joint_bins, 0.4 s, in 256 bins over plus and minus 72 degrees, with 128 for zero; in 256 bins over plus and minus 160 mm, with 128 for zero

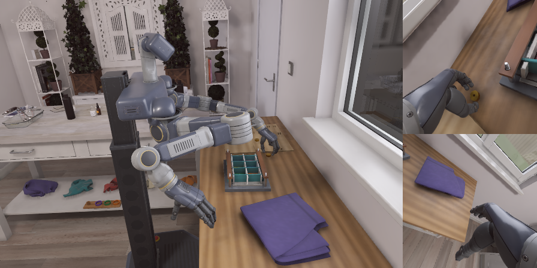R joints 45 101 89 111 -75 -115 -135, 140 -526 202, 0 0 -100, 96 -27 0, 96, tips 15 -12 123, 21 106 124, 4 106 125, -13 107 122, -28 104 102. L joints 36 71 -90 63 83 -46 -18, 627 143 30, 0 0 -100, -75 66 0, 39, tips 15 -20 124, 23 -75 126, 6 -74 126, -10 -40 66, -22 -39 59. Torso joints 533. Base. Camera 113 -1178 755, 10 91 -40, 99 -13 -5

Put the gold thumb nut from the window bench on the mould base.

128 128 128 128 128 128 128 255 128 128 128 128 128 128 128 128 128 128 128 128 128 128 128 127 125 128 126 127 130 126 105 128 128 128 128 128 128 128 128 128 128 128 128 128 128 128 128 128 128 128
